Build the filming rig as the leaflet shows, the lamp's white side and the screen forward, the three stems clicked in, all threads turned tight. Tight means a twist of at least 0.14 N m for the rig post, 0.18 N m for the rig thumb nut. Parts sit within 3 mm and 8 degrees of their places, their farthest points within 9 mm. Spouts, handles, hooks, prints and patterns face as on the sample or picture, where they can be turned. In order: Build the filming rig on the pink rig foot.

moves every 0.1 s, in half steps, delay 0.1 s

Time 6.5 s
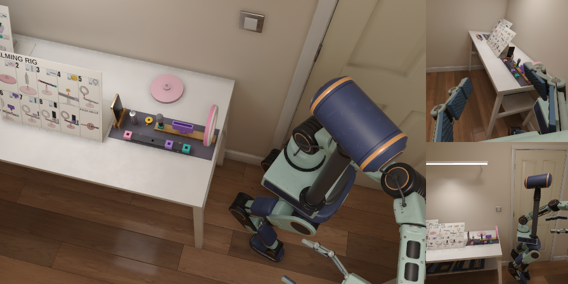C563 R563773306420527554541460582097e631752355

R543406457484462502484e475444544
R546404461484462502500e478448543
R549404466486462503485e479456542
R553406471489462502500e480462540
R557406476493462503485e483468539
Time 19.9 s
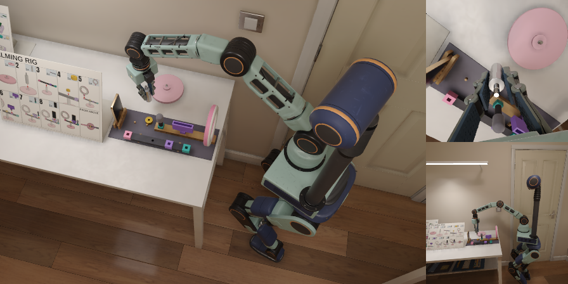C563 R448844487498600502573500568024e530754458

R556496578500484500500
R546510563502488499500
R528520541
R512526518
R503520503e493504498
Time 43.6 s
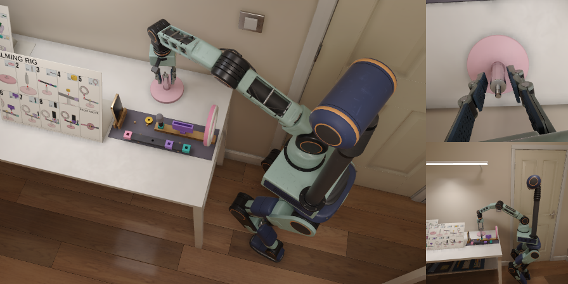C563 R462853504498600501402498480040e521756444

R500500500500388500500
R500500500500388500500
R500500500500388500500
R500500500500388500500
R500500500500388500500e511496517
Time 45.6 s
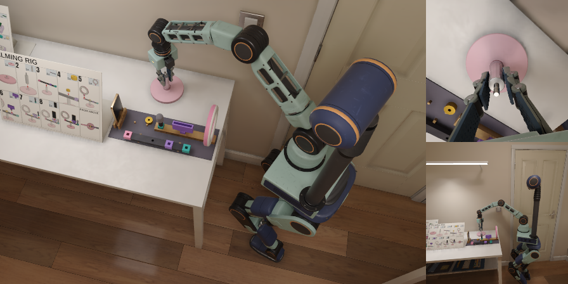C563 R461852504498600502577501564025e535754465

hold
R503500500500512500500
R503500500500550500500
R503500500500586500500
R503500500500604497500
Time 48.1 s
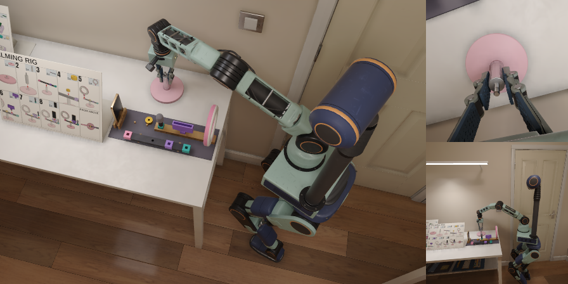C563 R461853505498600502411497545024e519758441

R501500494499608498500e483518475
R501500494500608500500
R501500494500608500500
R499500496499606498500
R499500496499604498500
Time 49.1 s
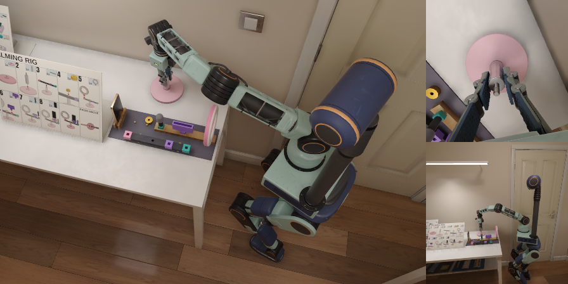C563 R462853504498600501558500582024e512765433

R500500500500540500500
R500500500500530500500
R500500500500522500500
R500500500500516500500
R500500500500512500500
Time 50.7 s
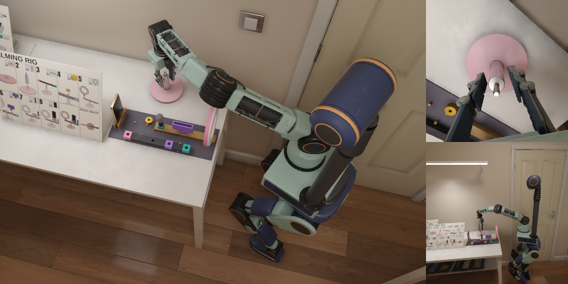C563 R462853504498600501578501562043e511767432

R500450500500498500500
R499442496500490500500
R496432488501470504500
R494428477503450510500
R492440468506436511500
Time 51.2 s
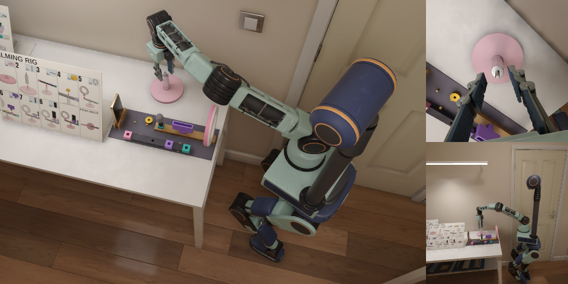C563 R462839503497600501571501570043e515760431

R490458462509428511500
R487476459509424511500e533454465
R487484456512424511500e532458466
R489492455513426510500
R488498453515428509500
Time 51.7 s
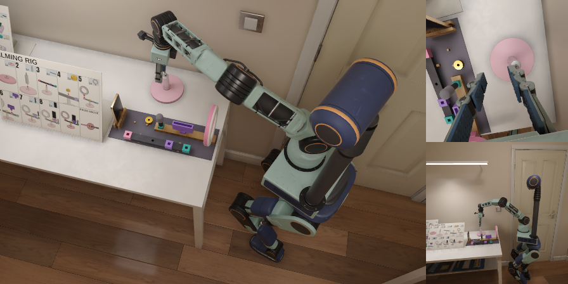C563 R459829493484599504513498599043e524746422

R488504453516426510500
R488506453519426510500
R489508455520428509500
R488508453522428508500
R488508453525428508500
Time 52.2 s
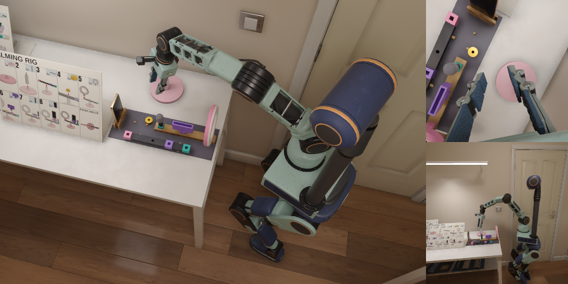C563 R455830480472596507449479583043e534735417

R489508455526430507500
R489510455528430506500
R487510456529432507500
R488508453531432506500
R489508455533432506500
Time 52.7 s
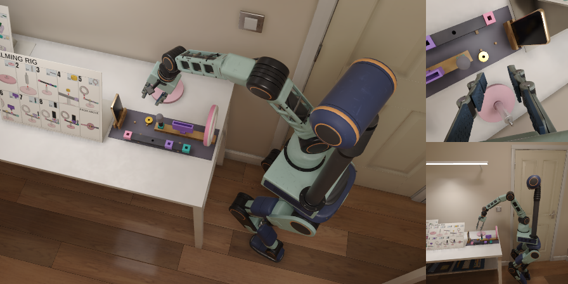C563 R452832467460591510413459526043e543729416

R489512455535432505500
R489514458535434505500
R487518456537434504500
R489520458539436504497
R490524459542436504500
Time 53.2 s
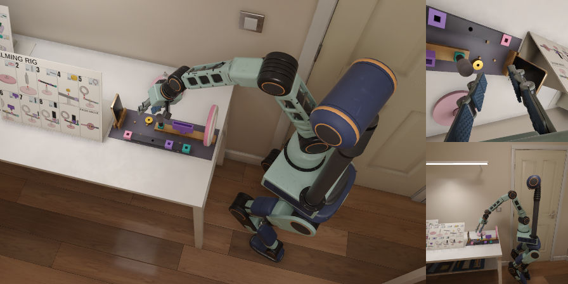C563 R448835455449585512420458457043e549726418

R491528464542438504500
R491538466544438503500
R492548468544442503500
R493560472538452502500
R495564478530464502500
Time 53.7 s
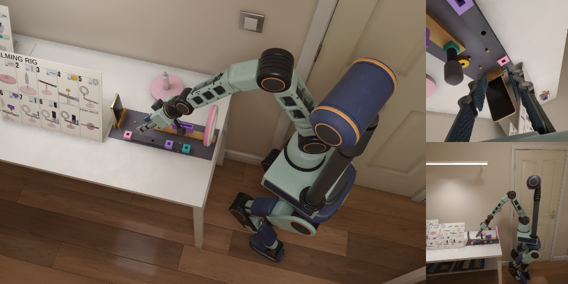C563 R445844445438577515461486409040e547727421

R497554490516480500500
R500538497506492501500
R501518502
R502506499
hold
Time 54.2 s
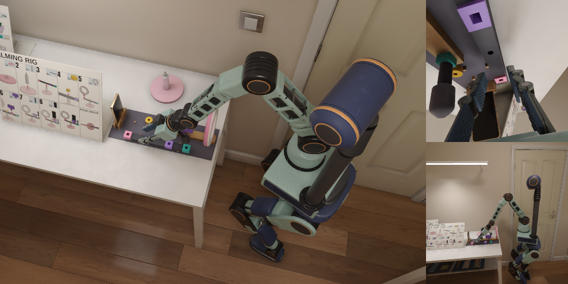C563 R444856442435575515478500402040e538733423

hold
R497518503500502500500
R493534503
R493538501501502502500
R497530500
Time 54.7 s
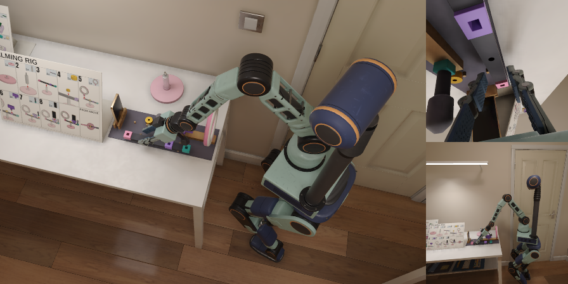C563 R443862442435574516477500403040e534736423

R502516499500500500500
R500506500
hold
R500500500500500500474
hold
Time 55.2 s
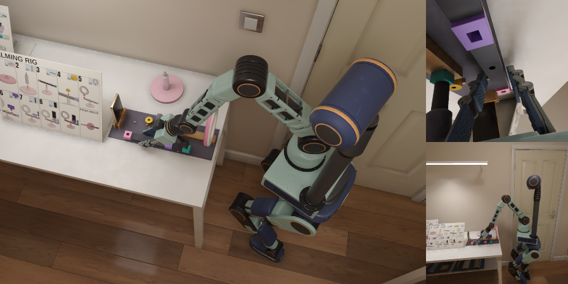C563 R443864442435574516477500403040e532738423

hold
hold
hold
hold
hold
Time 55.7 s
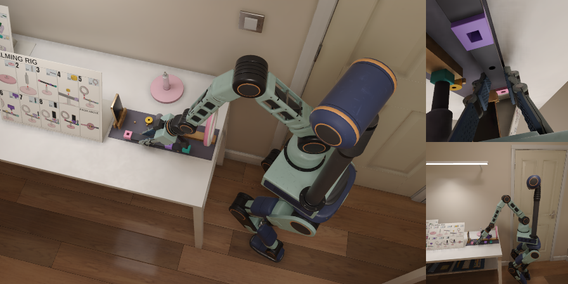C563 R443864442435574516477500403027e532738423

hold
R500482500
R500462500
R500436500
R501418502
R503406507
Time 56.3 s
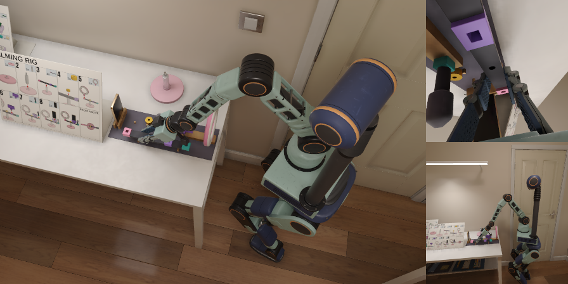C563 R443856442435574516477500403027e537733422

R502402519
R506408542500498500500
R511424564
R513448582
R515470591
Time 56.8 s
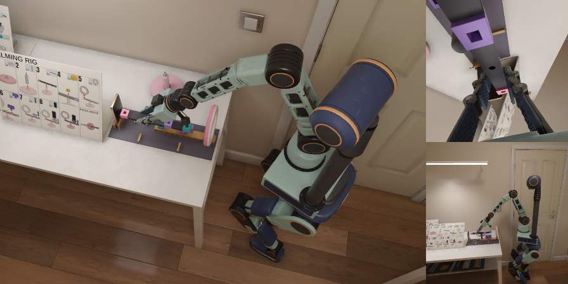C563 R446832451435574516478501403027e554723424

R517488600500498500500
R518496604
R517498607
R519500606e519516567
R520500607500500500500e516520564
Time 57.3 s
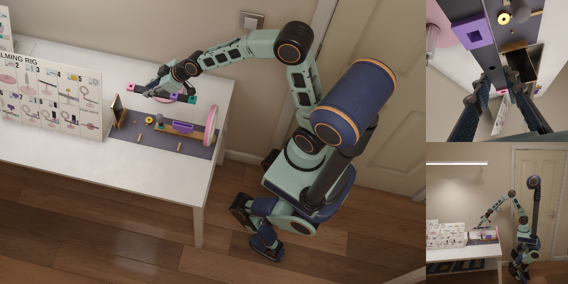C563 R450828478435575516479502402027e561725444

R519502603
R518510591
R514520574
R508526545
R502528519
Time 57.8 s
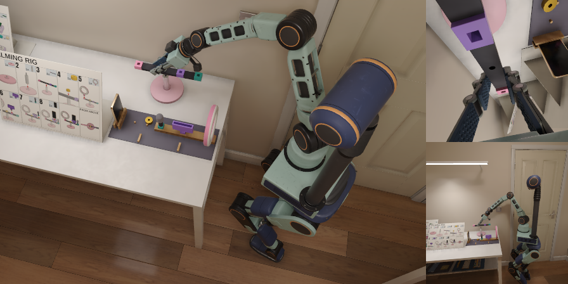C563 R455831505436575516479503402027e565732462

R501518504
hold
R502500499
hold
hold
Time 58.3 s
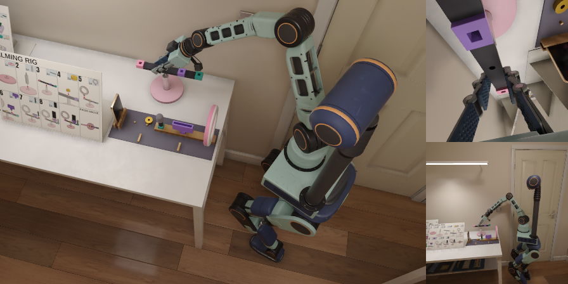C563 R455834506436575516478503402027e565733463

R497504500499498498500
R497508500497496500500
R497510500
R498506501
R499506498
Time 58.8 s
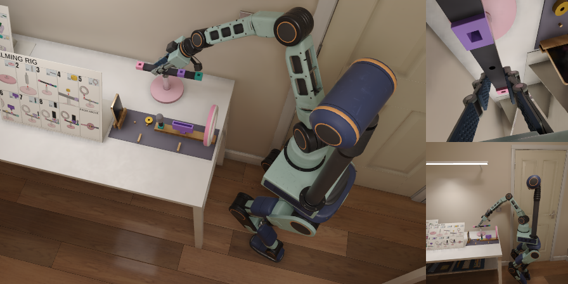C563 R455836506436575514480502402027e565735465

R499508498
R500510500
R500510500
R500510500
R500512500
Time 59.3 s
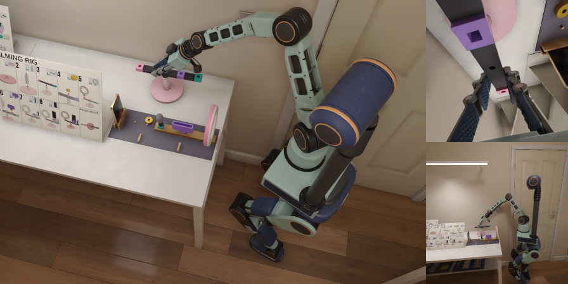C563 R455838506436575514480502402027e564736467

R502512499
R502512499
R502516499
R500500500
hold
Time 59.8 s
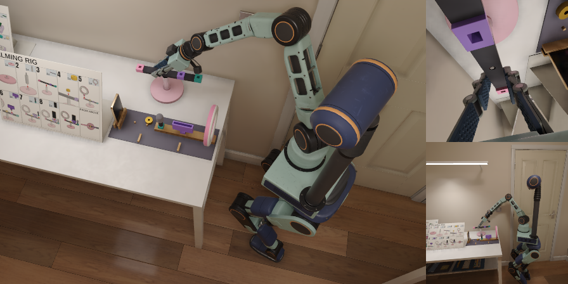C563 R455840506436575514480502402027e563736467

hold
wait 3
R502498499
hold
R503496500
hold
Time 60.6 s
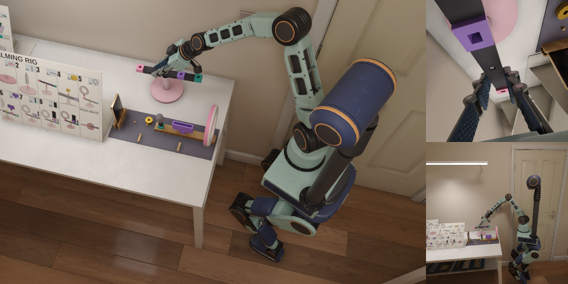C563 R455839506436575515480502402027e564736467

R500500500
R500504500
R500508500
R500510500
R500510500
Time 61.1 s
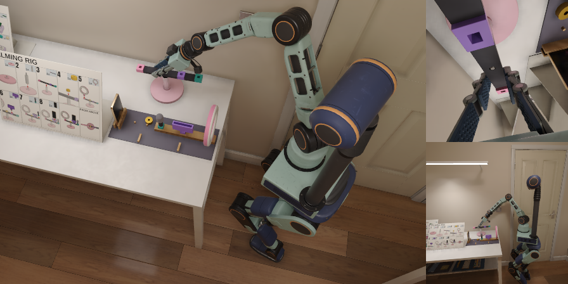C563 R455840506436575515480502402027e564737468

R500510500
R500508500
R500508500
R502506499
hold
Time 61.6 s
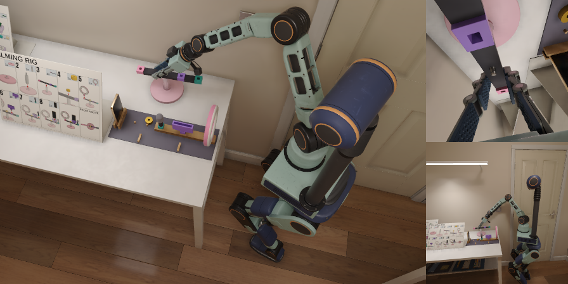C563 R455843506435575515480502402027e563738469

hold
R502504499499498498513
hold
hold
hold
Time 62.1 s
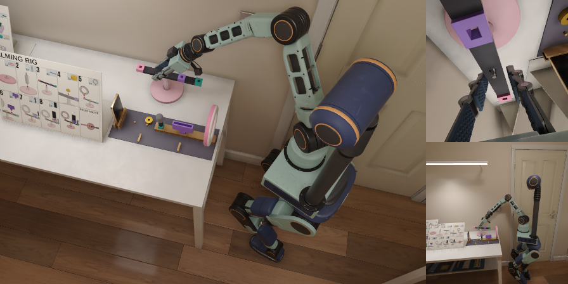C563 R455843506436575514481502402040e563738470

R500494500
R498480501
R499466498
R498458491502498499500
R495460481506492495500
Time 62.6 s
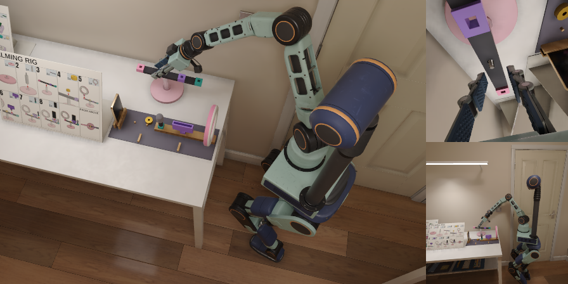C563 R455838506436575514481502402040e564736467

R491474461517476486500
R487492446525462477500
R486504442530450473500
R488510448532444469500
R491512451530442470500
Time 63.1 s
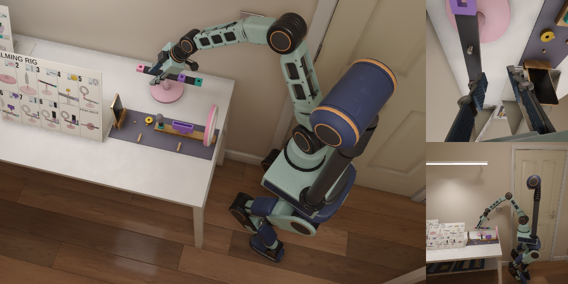C563 R452835492448585511520525405040e556732455

R490514449527440470500
R490514449523438471500
R488514450520438471500
R489516452517436473500
R489520452514434473503
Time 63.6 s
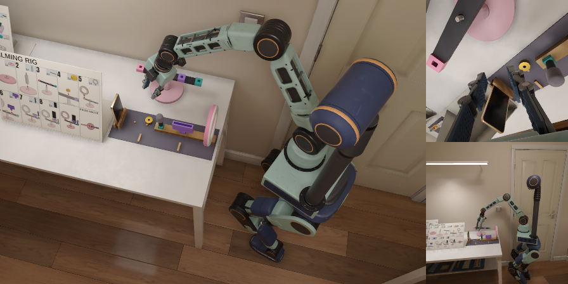C563 R448838478468595507575529440040e547737454

R491526454511434473500
R490530456510434474500
R493536459505432475500
R495542465502436477500
R494552474499444480500
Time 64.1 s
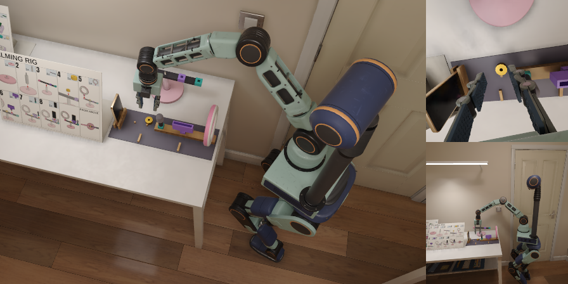C563 R446847467490599503599510498043e534749456

R496556480499456486500
R498548488499476493500
R500532497500492497500
hold
R500504500
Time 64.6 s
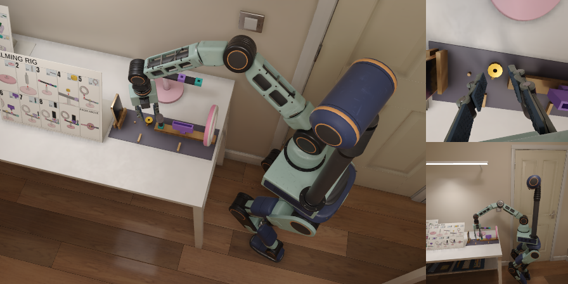C563 R445858465498600501598502520043e527757458

hold
R500500500
R498504501
R496518501
R493532501500502503500
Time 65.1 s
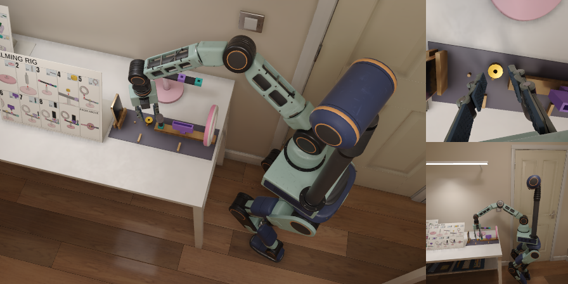C563 R445859465498600501598502519043e527758458

R496534501
R500526500
R500514500
hold
hold
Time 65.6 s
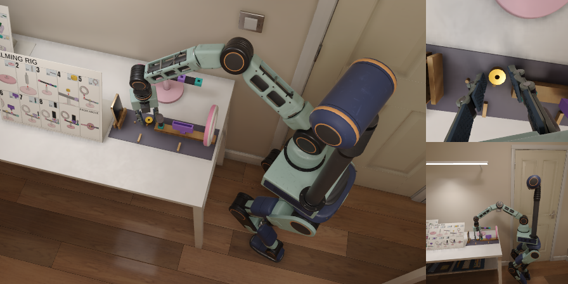C563 R444865465496600501598503518043e526760459

R500498500500500500471
hold
R500500500
hold
hold
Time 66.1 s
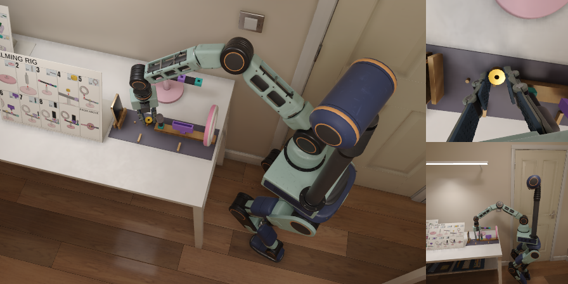C563 R444865465496600501598503518027e526760459

hold
hold
hold
R500482500
R503462503500498500500
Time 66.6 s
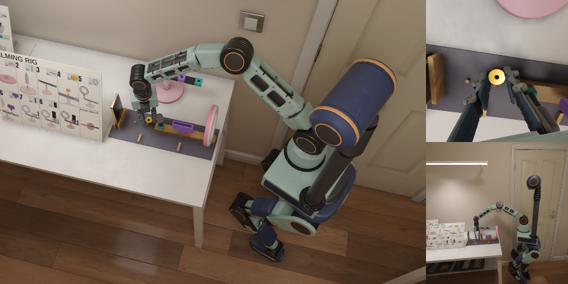C563 R444864465497600501598503518027e526759458

R508442516500492500500
R515434534500482500500
R522432559500464500500
R531434576500446500500
R535438585499438498500
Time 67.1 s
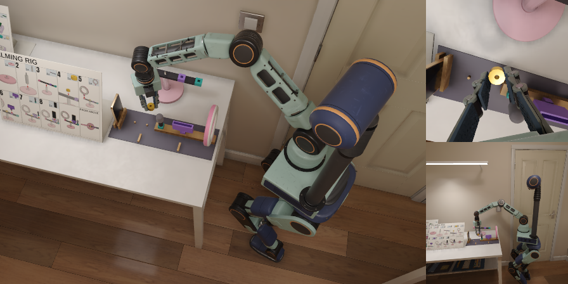C563 R450847477496600502590503544027e534753463

R537438586502438499500
R535442587502438499500
R533446582500442500500
R531460573500456500500
R525476559500472500500
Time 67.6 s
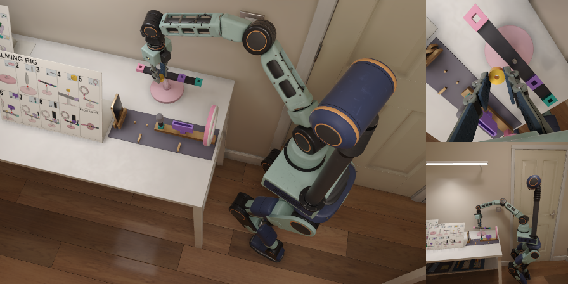C563 R459832499497600502556500583027e544752472

R515502537502486499500
R505520516
R502516506
R501506502500500500500
hold
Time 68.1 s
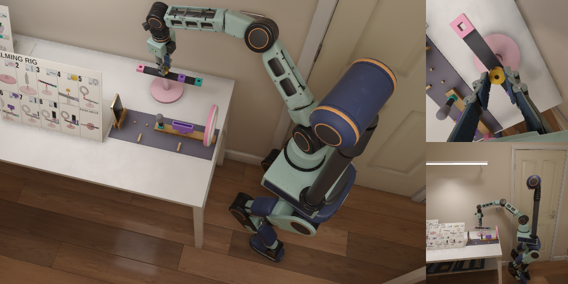C563 R462833505497600502551499586027e545754474

hold
R500502500
R497504500
R497508500
R497508500
R500506500
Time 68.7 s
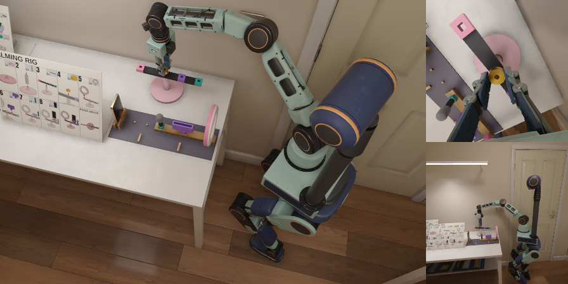C563 R461834504497600502550500586027e544754474

R500506500
R500508500
R500508500
R500506500
R500506500
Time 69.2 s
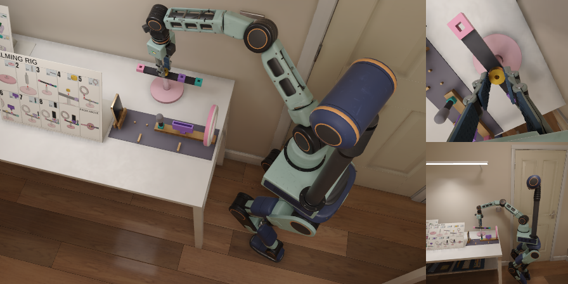C563 R461836505497600502551499586027e544755474

hold
R500504500
hold
R500500500
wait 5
R500500500500546500500
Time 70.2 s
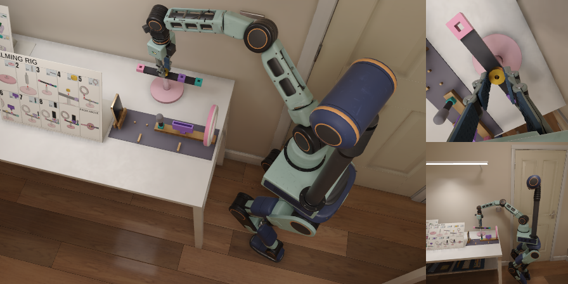C563 R461837505497600502550500586027e544755475

R500500500500594500500
R499500498500610500500
R499500498500610500500
R500500500500612500500
R500500500500612500500
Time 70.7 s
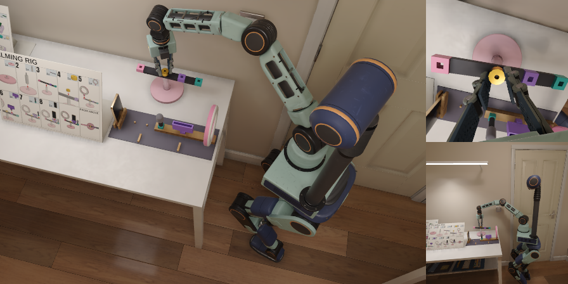C563 R461837505497600502600503508027e542752469

R500500500500612500500
R500500500499612498500
R500500500499612498500
R500500500500612500500
R500500500500612500500
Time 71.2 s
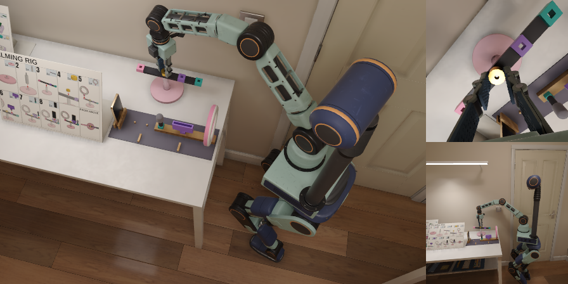C563 R461837505497600502565504424027e539750465

R500500500499612498500
R500500500499612498500
R502500499500612500500
R502500499498612501500
R500500500497612500500
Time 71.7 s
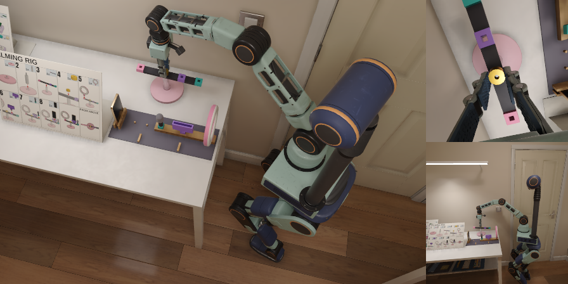C563 R461837505497600502457501410027e535749458

R499500498499612498500
R500500497500612500500
R502500499500612500500
R502500499498612501500
R500502497500612500500
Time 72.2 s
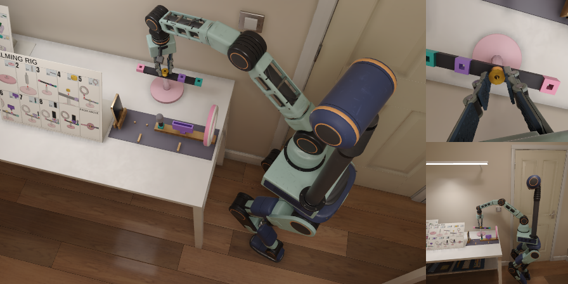C563 R461837505497600502400497492027e532749453

R499502498499614498500e491504486
R500502497500612500500
R500502497500610500500
R499502498499612498500
R499502498500612500500
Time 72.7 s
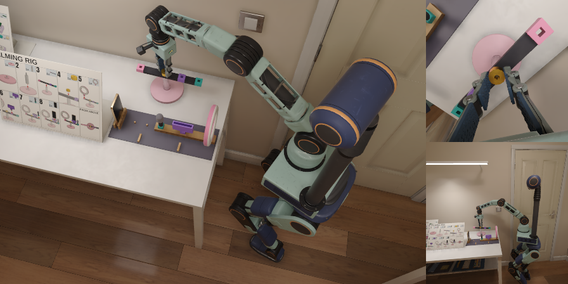C563 R461837505498600502436497577027e529749450

R500502497500612500500
R499502498500614500500
R499502498500610500500
R499502498500604500500
R499500498498566501500
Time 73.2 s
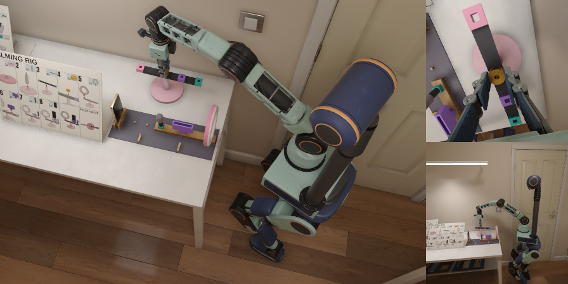C563 R461838504498600502542499591027e524751444

R499500498498524501500
hold
hold
R499500498500500500515
hold
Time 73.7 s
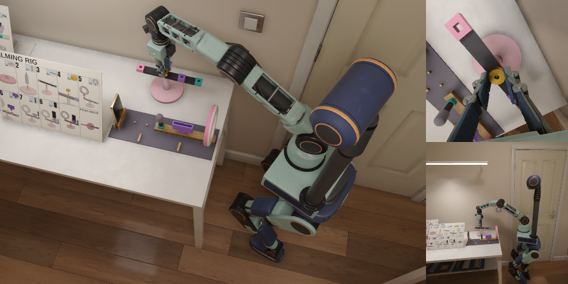C563 R461838504498600502552500585027e524752443

hold
R503500503
R501500502498492501500
R500500500500452500500
R501500502500412500500
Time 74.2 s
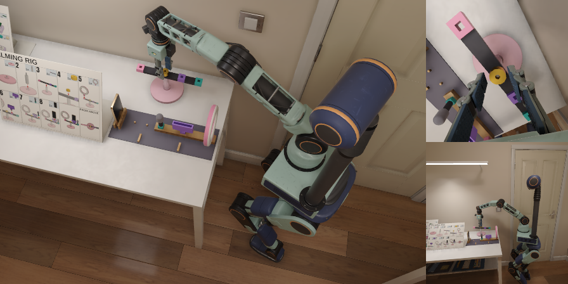C563 R461838504498600502539499592042e525751444

R500500500500392500500
R500500500500390500500
R500500500500388500500
R501500502500390500500
R500500500500388500500
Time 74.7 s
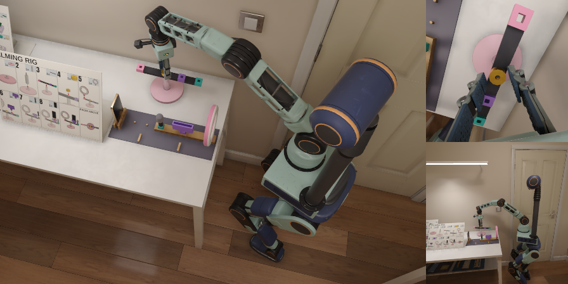C563 R461838504498600502450497587042e527750448

R500500500500388500500
R500500500500388500500
R500500500500390500500
R500500500500388500500
R501500502500388500500
